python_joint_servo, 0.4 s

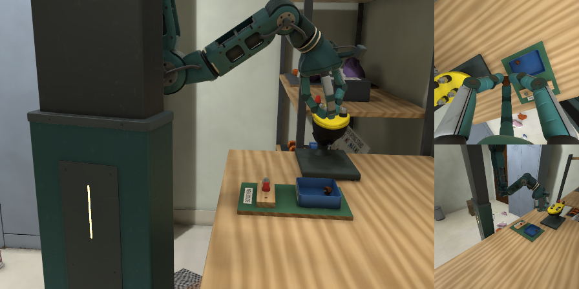R joints 77 2 123 23 -74 149, 213 -379 1023, 10 -25 -96, -69 68 -25, 11, tips 0 -15 152, 11 7 152, -12 7 152. Torso joints 814. Base. Camera -832 -432 1207, 93 28 -25, 29 -96 1
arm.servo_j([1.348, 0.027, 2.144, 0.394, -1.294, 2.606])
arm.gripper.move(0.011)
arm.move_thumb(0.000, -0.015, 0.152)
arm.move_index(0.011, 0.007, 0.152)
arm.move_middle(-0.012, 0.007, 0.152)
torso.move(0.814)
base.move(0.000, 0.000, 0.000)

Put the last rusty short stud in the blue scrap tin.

arm.servo_j([1.436, -0.057, 1.908, 0.412, -1.047, 2.507])
arm.gripper.move(0.000)
arm.move_thumb(0.000, -0.004, 0.148)
arm.move_index(-0.002, -0.001, 0.144)
arm.move_middle(0.001, -0.001, 0.145)
